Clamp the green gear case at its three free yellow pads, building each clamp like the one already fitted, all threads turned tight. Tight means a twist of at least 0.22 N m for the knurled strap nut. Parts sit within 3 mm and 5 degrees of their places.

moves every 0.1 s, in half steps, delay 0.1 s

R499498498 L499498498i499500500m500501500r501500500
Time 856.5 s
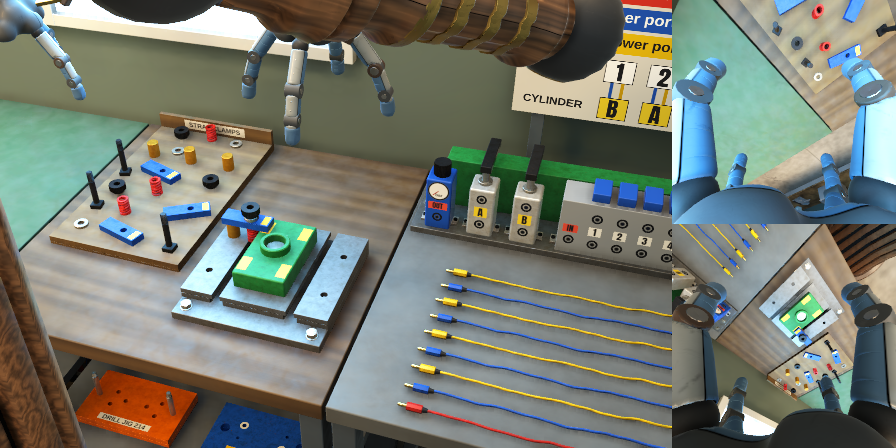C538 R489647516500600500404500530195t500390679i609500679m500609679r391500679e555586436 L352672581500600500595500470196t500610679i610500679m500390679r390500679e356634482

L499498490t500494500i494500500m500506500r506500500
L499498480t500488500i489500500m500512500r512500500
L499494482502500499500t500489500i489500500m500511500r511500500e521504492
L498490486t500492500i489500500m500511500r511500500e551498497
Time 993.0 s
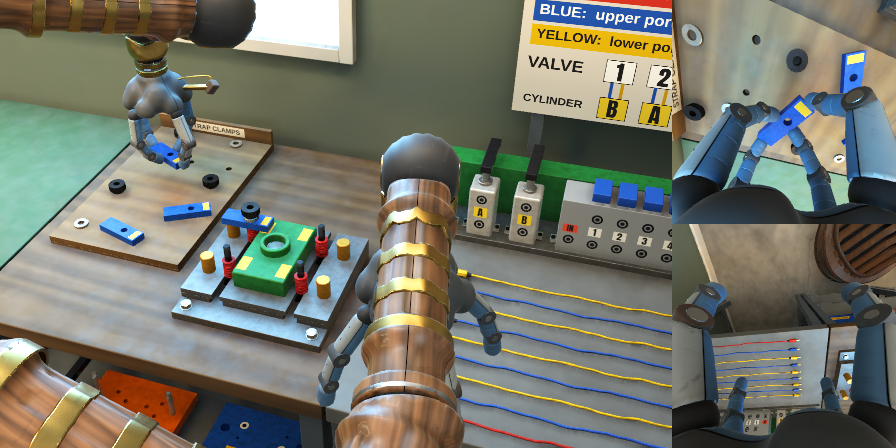C538 R517685414500600500466500594195t500390679i609500679m500609679r391500679e493624312 L411717592500600501566500425086t500553679i522500678m500447678r478500678e455608508

L579476431498572501500e531500405
L578480429498578501500e525502406
L577482430498582501500e520504404
L577480430500584500500e514506405
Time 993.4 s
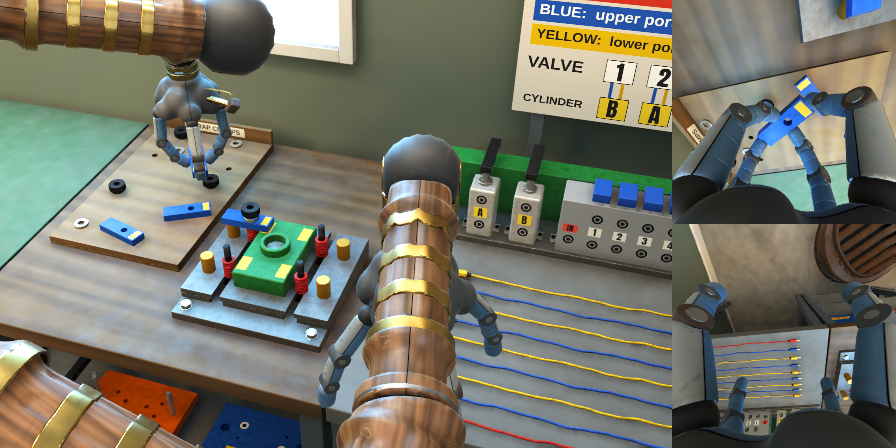C538 R517685413500600500466500594195t500390679i609500679m500609679r391500679e493624312 L429712577500600500515500401086t500553679i522500678m500447678r478500678e462607487

L577480432500586500500e509506409
L575482432498588501500e504508414
L575482432498588501500e499508419
L574482435500586500500e495508421
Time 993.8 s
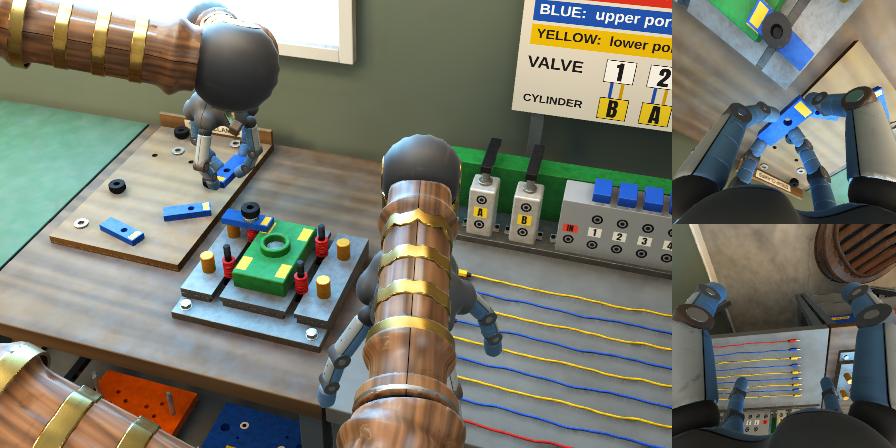C538 R517685413500600500466500594195t500390679i609500679m500609679r391500679e493624312 L446708562500600500450500413086t500553679i522500678m500447678r478500678e465609466

L576480434499586498500e493508425
L577480432498586499500e489510428
L578480434498584501500e488506433
L577482432500580500500e487502437
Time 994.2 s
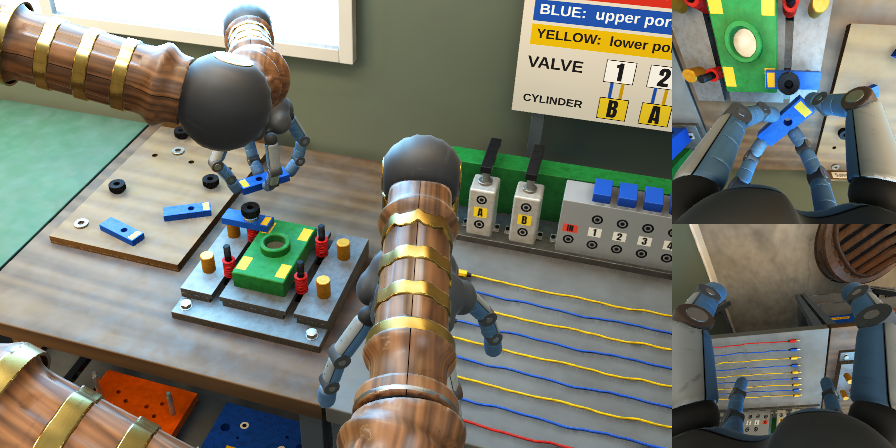C538 R517685413500600500466500594195t500390679i609500679m500609679r391500679e493624312 L463704547500600500408500462086t500553679i522500678m500447678r478500678e463611448

L577482432499576498500e487502442
L577488432499568498500e485508450
L574496437500560500500e485510459
L561516449500542500500e489510476
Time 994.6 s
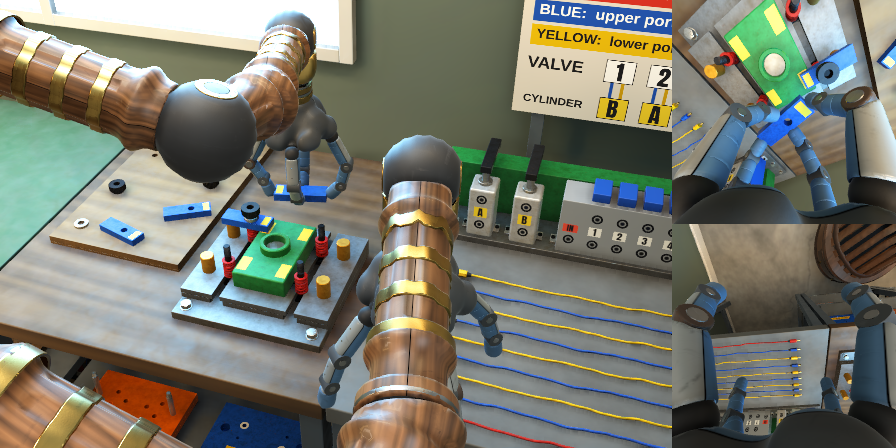C538 R517685413500600500466500594195t500390679i609500679m500609679r391500679e493624312 L481702532500600500401500517086t500553679i522500678m500447678r478500678e460611433

L542532464499524498500
L520534480498512499500
L505526495
L498512501499498498500
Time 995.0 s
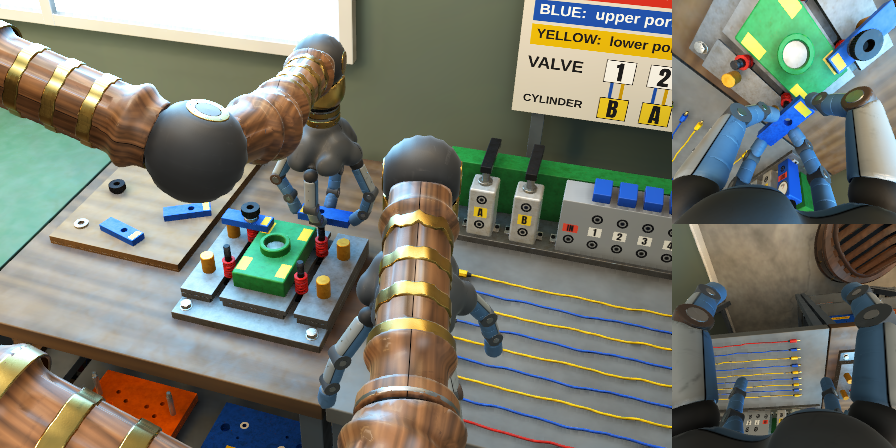C538 R517685413500600500466500594195t500390679i609500679m500609679r391500679e493624312 L490708525499600500406499534086t500553679i522500678m500447678r478500678e457615428

hold
L496496501
hold
hold
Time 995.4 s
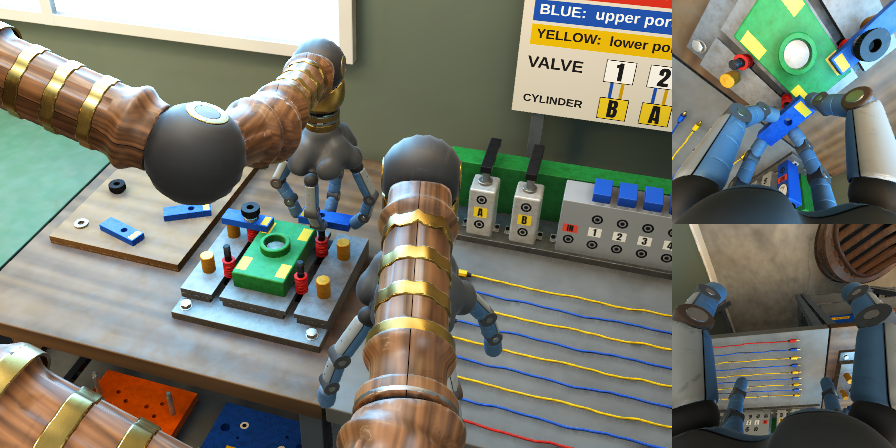C538 R517685413500600500466500594195t500390679i609500679m500609679r391500679e493624312 L490709525500600500406500533086t500553679i522500678m500447678r478500678e457616429

hold
L497498503
L495498505
hold
hold
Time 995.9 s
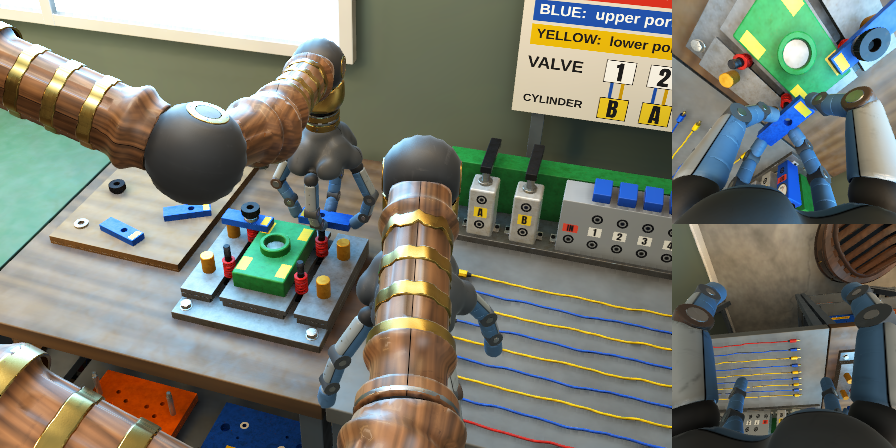C538 R517685413500600500466500594195t500390679i609500679m500609679r391500679e493624312 L489709526500600500406500533086t500553679i522500678m500447678r478500678e457616429

hold
L497500497
L497506497500502500500
L495508497
L496510499499502498500
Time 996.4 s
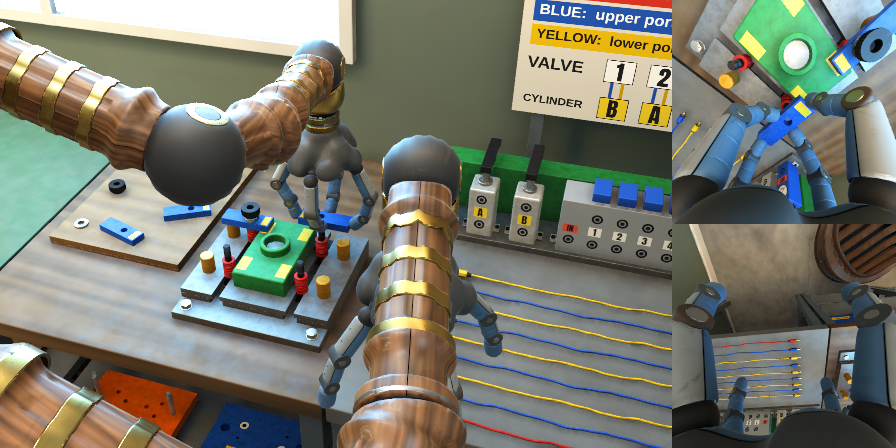C538 R517685413500600500466500594195t500390679i609500679m500609679r391500679e493624312 L489710525500600500406500533086t500553679i522500678m500447678r478500678e457616429

L496514501
L496520501
L498522501
L498524501e499512511
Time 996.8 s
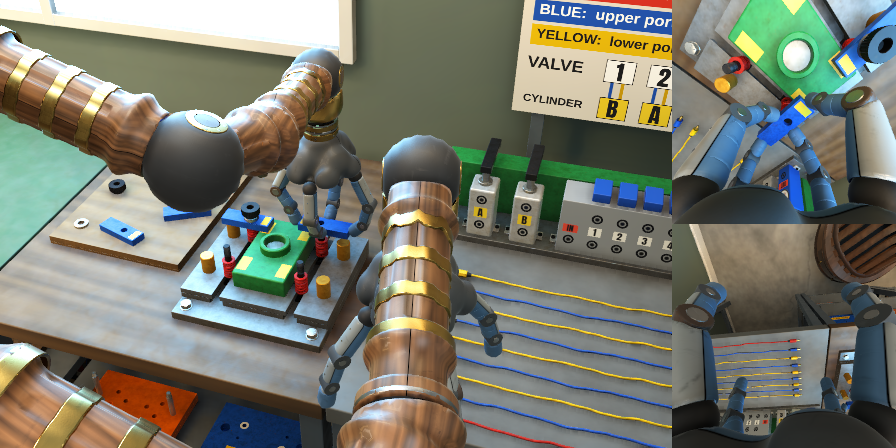C538 R517685413500600500466500594195t500390679i609500679m500609679r391500679e493624312 L489714525500600500406500534086t500553679i522500678m500447678r478500678e456619429

L498518501e501508510
L496510501e500506508
L496502501e502502506
hold
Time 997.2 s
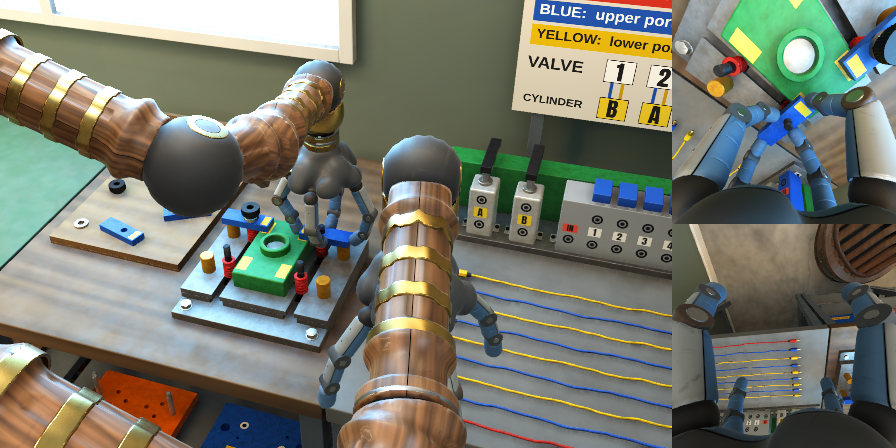C538 R517685413500600500466500594195t500390679i609500679m500609679r391500679e493624312 L489718525500600500406500534086t500553679i522500678m500447678r478500678e456620430

L498498501
hold
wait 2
Lt500509500i504500500m500496500r496500500
Lt500510500m500494500
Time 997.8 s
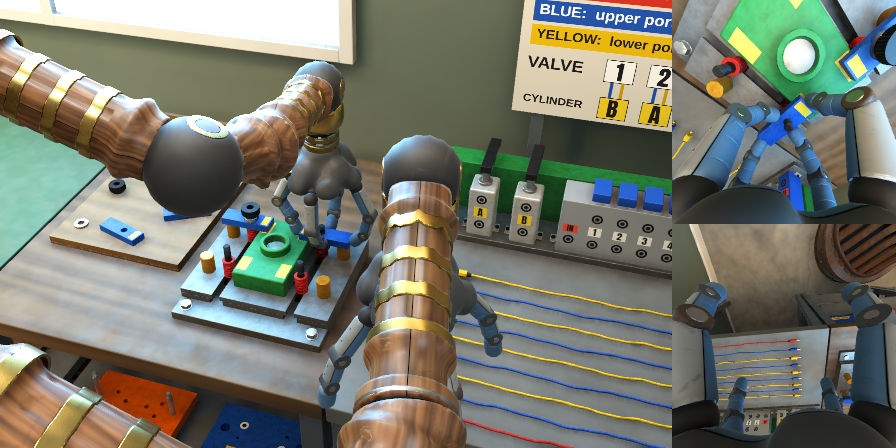C538 R517685413500600500466500594195t500390679i609500679m500609679r391500679e493624312 L489719525500600500406500534087t500553679i522500678m500447678r478500678e456620430

Lt500510500i504500500m500494500r496500500
Lt500503500i504499500r496500500
L496500501t500497500i503500500m500501500
Lt500495500i501500500r499500500
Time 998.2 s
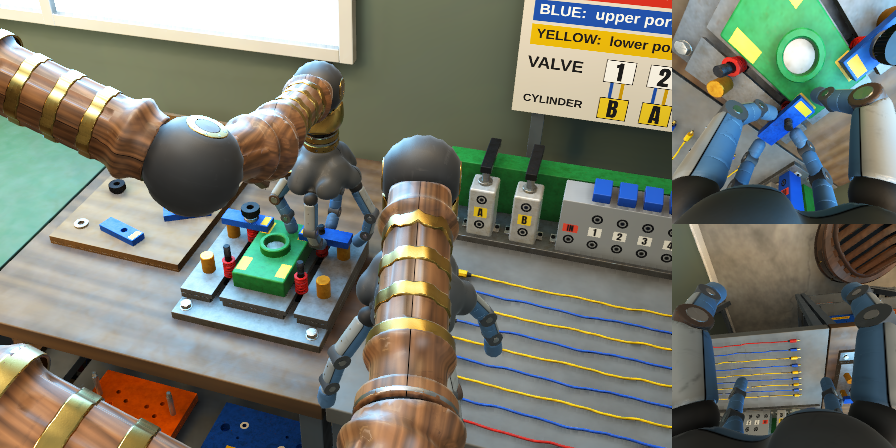C538 R517685413500600500466500594195t500390679i609500679m500609679r391500679e493624312 L489718525501600500406501534102t500562679i527500678m500441678r473500678e456620430

hold
hold
hold
L496484501
L493466504
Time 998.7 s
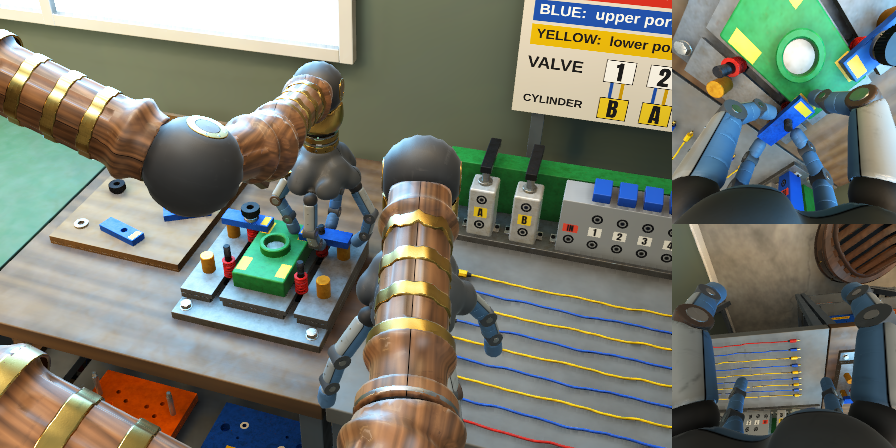C538 R517685413500600500466500594195t500390679i609500679m500609679r391500679e493624312 L489719525501600500406501534096t500558679i527500678m500443678r472500678e456620430

L477442514i500500501r500500501
L457430524500496500500e514466505
L432444539500490500500
L412470550500484500500
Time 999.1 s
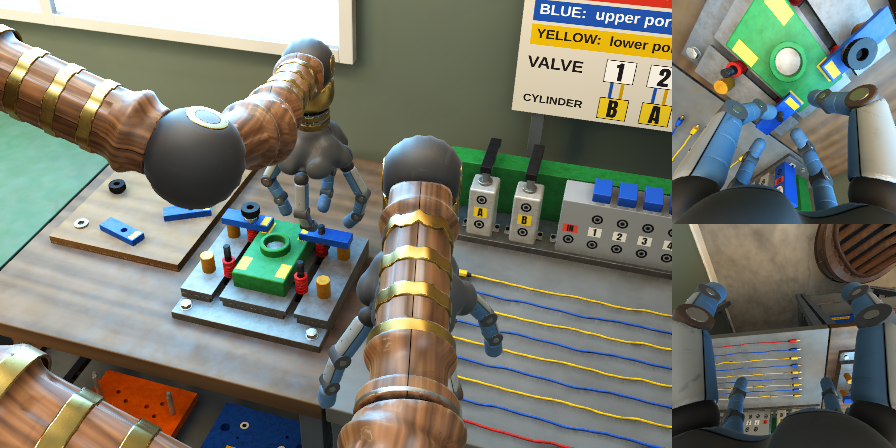C538 R517685413500600500466500594195t500390679i609500679m500609679r391500679e493624312 L485708528501600500406501533095t500558679i528500679m500443678r472500679e457616429

L403492557500480500500
L403504557499478502500e511510551
L401508557499476502500e511510557
L401508557500476500500e510510560
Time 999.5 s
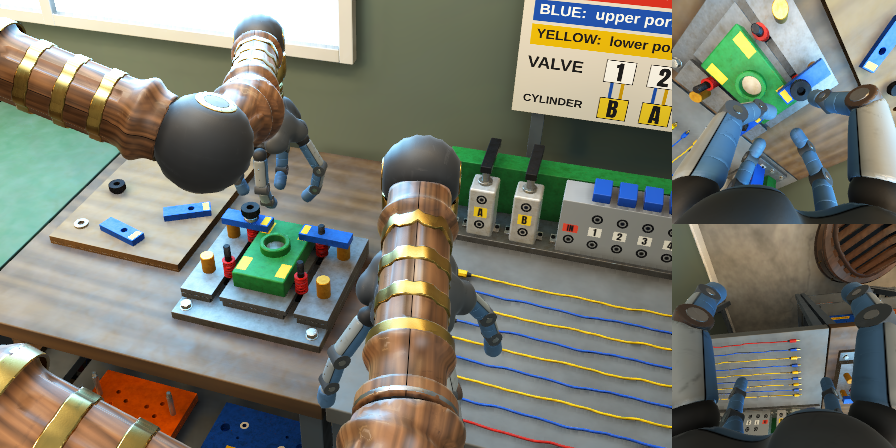C538 R517685413500600500466500594195t500390679i609500679m500609679r391500679e493624312 L465704539501600500402501520095t500558679i527500679m500443678r472500679e459616436

L401508555500476500500
L401506555501476502500
L401508557501476502500e503518572
L403514555500476500500e500518577
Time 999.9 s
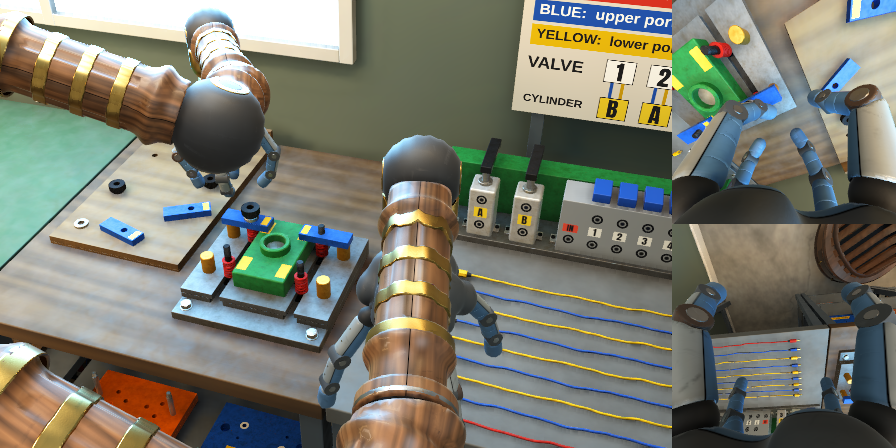C538 R517685413500600500466500594195t500390679i609500679m500609679r391500679e493624312 L444706551501600500400501501095t500558679i527500679m500443678r472500679e461619450

L410532551500480500500e493526574
L421550546501484502500e486534566
L446562531501488502500
L467566517
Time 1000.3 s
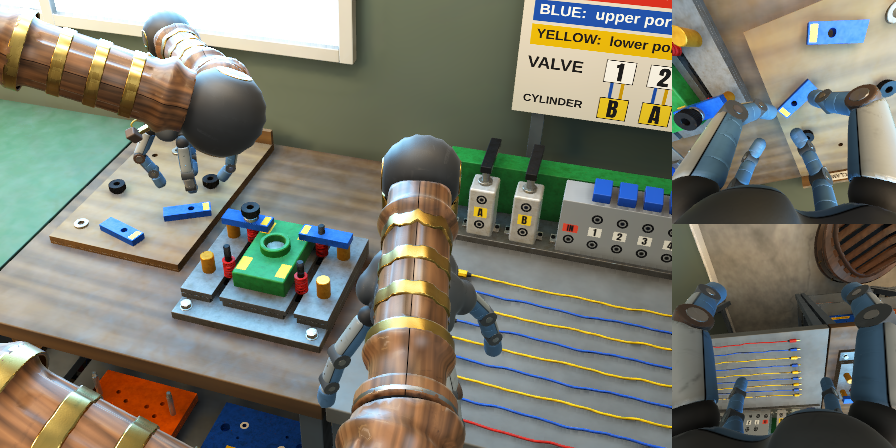C538 R517685413500600500466500594195t500390679i609500679m500609679r391500679e493624312 L425713562500600500401500486095t500558679i527500679m500443678r472500679e459624466

L485552506502498499500
L494532500
L499512498
L498502499
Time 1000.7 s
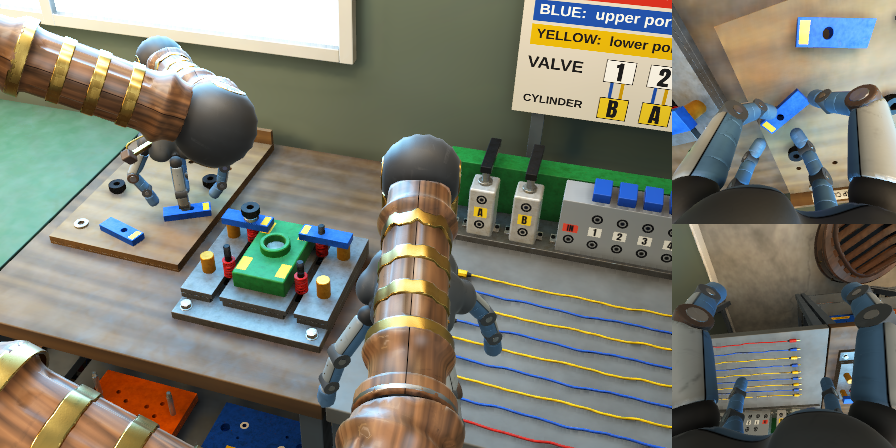C538 R517685413500600500466500594195t500390679i609500679m500609679r391500679e493624312 L420724564500600500402500483095t500558679i527500679m500443678r472500679e456631470

hold
hold
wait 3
L499498498
hold
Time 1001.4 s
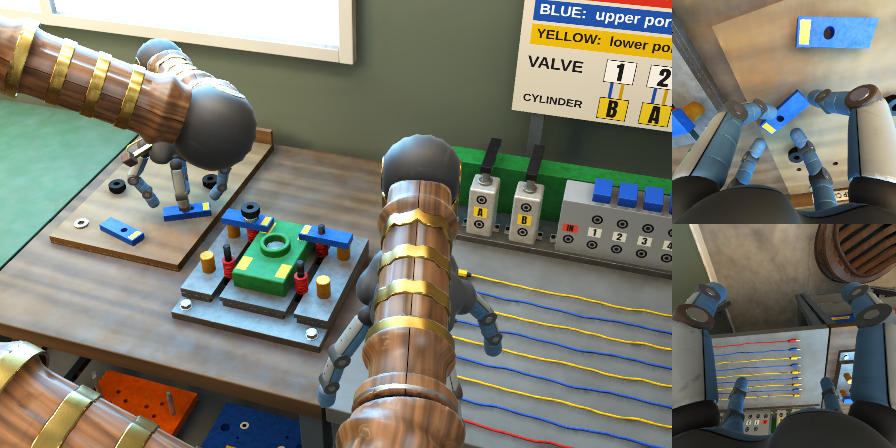C538 R517685413500600500466500594195t500390679i609500679m500609679r391500679e493624312 L420725564500600500401500483095t500558679i527500679m500443678r472500679e456631469

hold
L498500501
hold
L498504501e502496506
L499512502
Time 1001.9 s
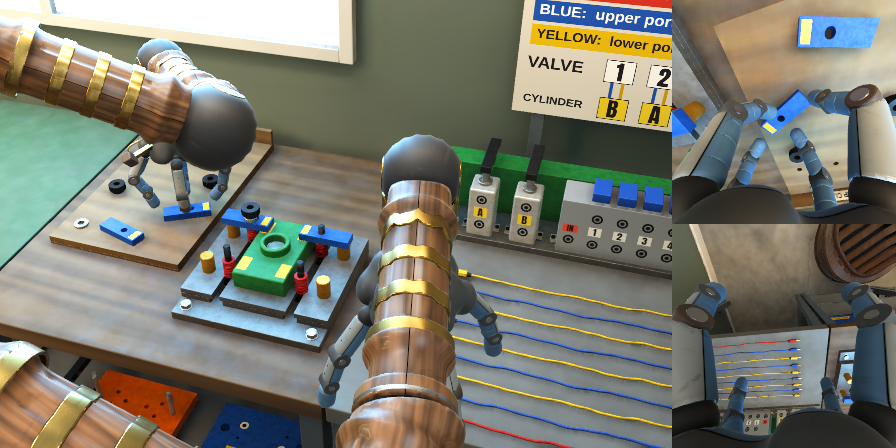C538 R517685413500600500466500594195t500390679i609500679m500609679r391500679e493624312 L421725564500600500401500483095t500558679i527500679m500443678r472500679e456631469

L499520502
L496528501
L498526501
L498518501
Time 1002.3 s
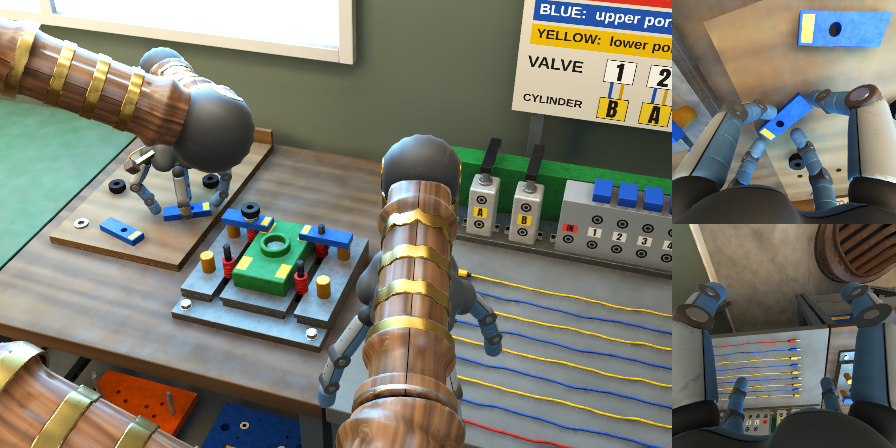C538 R517685413500600500466500594195t500390679i609500679m500609679r391500679e493624312 L420730564500600500402500483095t500558679i527500679m500443678r472500679e455633470

L498508501
L498502499
hold
Lr501500499
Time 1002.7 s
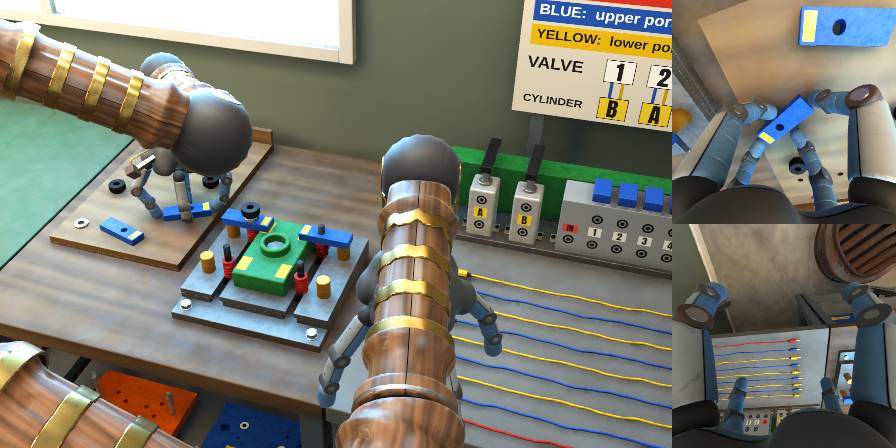C538 R517685413500600500466500594195t500390679i609500679m500609679r391500679e493624312 L420732564500600500402500483095t500558679i527500679m500443678r472500679e454634470

Li501501499
Lt500496500i495500500m500504500r505500500
hold
Lt500496500m500504500r504500500
Lt500501500i499500500m500499500r505500500
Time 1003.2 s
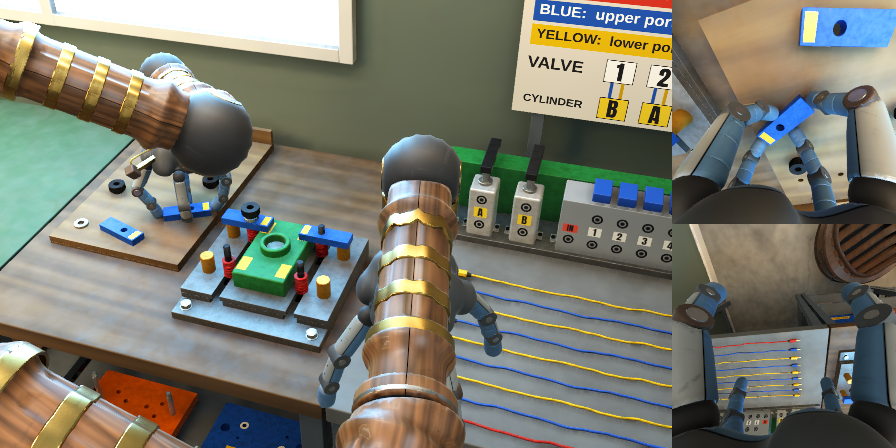C538 R517685413500600500466500594195t500390679i609500679m500609679r391500679e493624312 L421731564500600500401500483090t500555679i524500679m500445679r476500679e454634470

Lt500497499i495500497m500505499r505500497
Lt500491498i486500493m500514497r513500493
Lt500485496i479500488m500522494r520500488
Lt500484496i478500488m500522494r521500488
Lt500485496
hold
hold
Lm501522493
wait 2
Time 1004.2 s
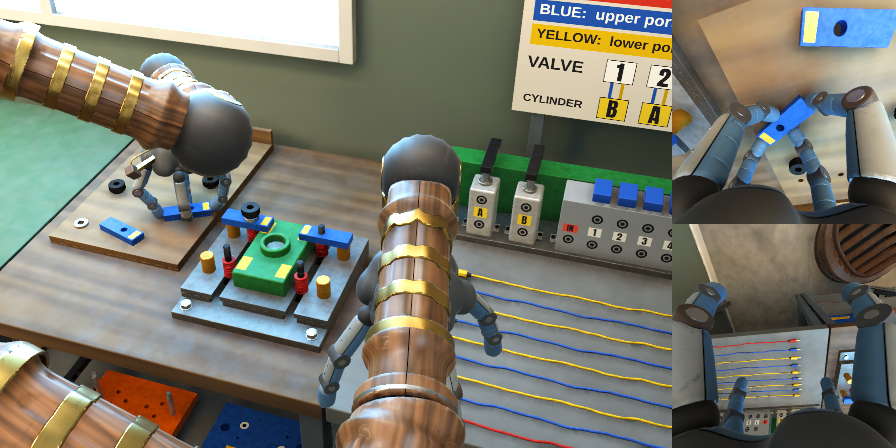C538 R517685413500600500466500594195t500390679i609500679m500609679r391500679e493624312 L420732564500600500401500483086t500553678i522500678m499447678r478500678e454634470

L498490501
L498476501
L499450498500502500500e514474498
L500420494500504500500e521460494
L511404478500508500500e522456475
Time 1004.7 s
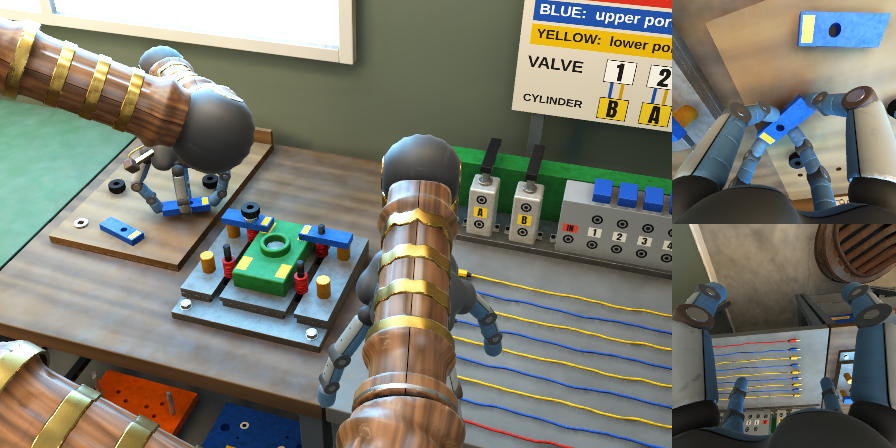C538 R517685413500600500466500594195t500390679i609500679m500609679r391500679e493624312 L420727564500600500401500483086t500553678i522500678m499447678r478500678e456632469

L519408456500516500500e519460447
L531430430498524501500e510472421
L540460411498528501500e500482401
L544484401498530501500e491490389
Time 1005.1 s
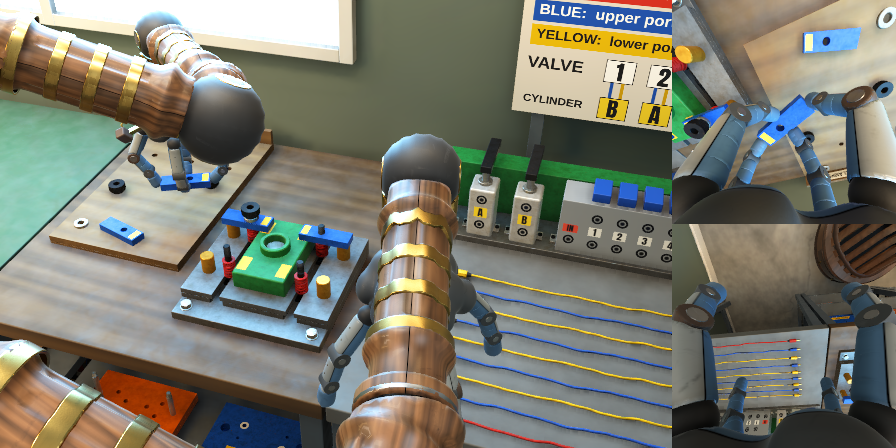C538 R517685413500600500466500594195t500390679i609500679m500609679r391500679e493624312 L425708555500600500400500495086t500553678i522500678m499447678r478500678e460624458

L546494399498532501500e482492387
L544498399498530501500e476490388
L544500401498528501500e471488392
L542502408500526500500e467488401
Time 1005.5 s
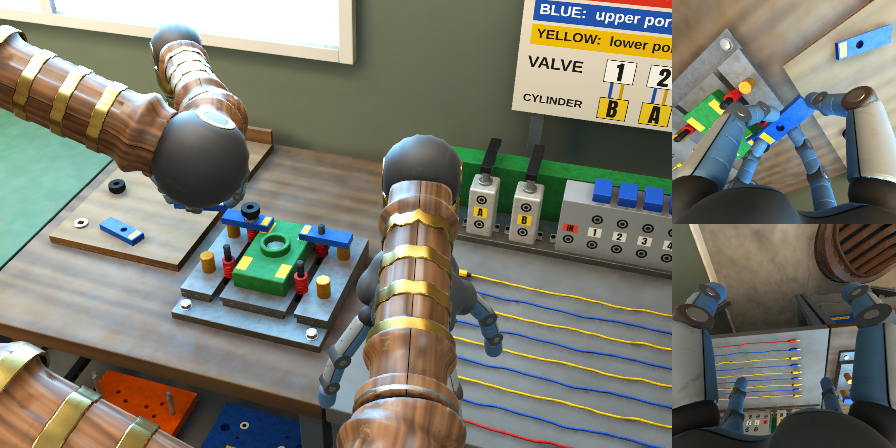C538 R517685413500600500466500594195t500390679i609500679m500609679r391500679e493624312 L436706533500600500402500518086t500553678i522500678m499447678r478500678e456622432

L535504420500520500500e470486419
L525508439498512499500r519500489
L516512467498506499500
L505510486
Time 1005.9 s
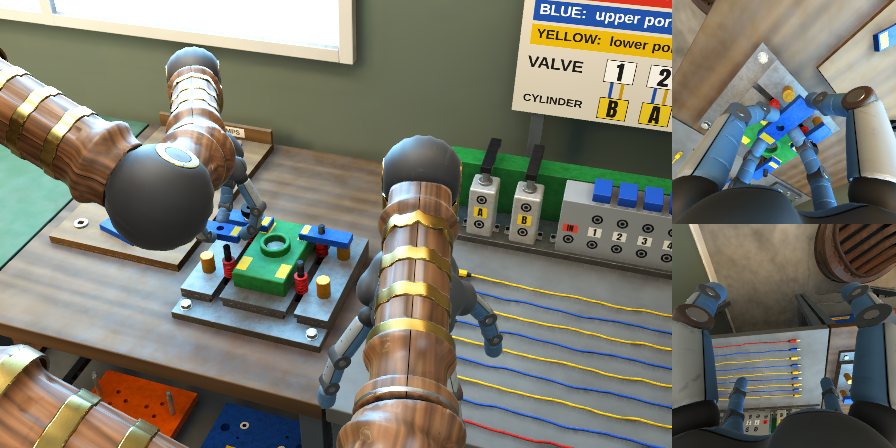C538 R517685413500600500466500594195t500390679i609500679m500609679r391500679e493624312 L444708516500600500405500533086t500553678i522500678m500447678r478500678e449619413

L499504496
hold
hold
L496504501
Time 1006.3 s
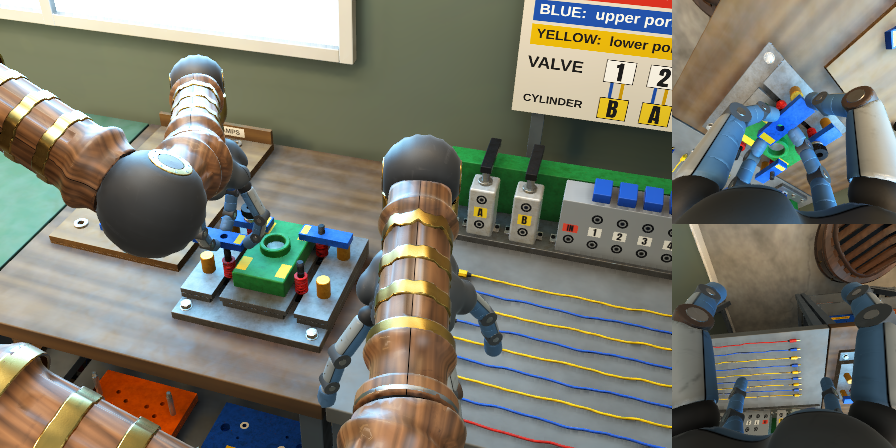C538 R517685413500600500466500594195t500390679i609500679m500609679r391500679e493624313 L445709514500600500406500534086t500553678i522500678m499447678r478500678e448619412

L497510503
L497512503
L499516502
L498524501
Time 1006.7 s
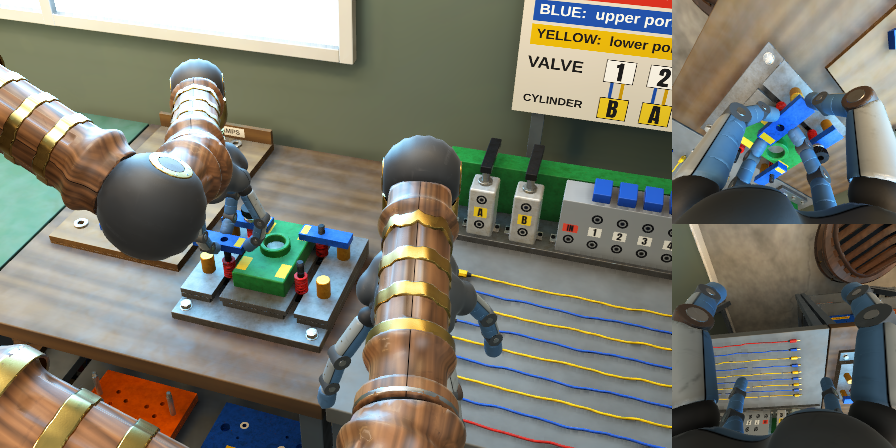C538 R517685413500600500466500594195t500390679i609500679m500609679r391500679e493624312 L445711514500600500406500533086t500553678i522500678m499447678r478500678e448621412

L496530501
L496526501e497510505
L496516501e501502504
hold
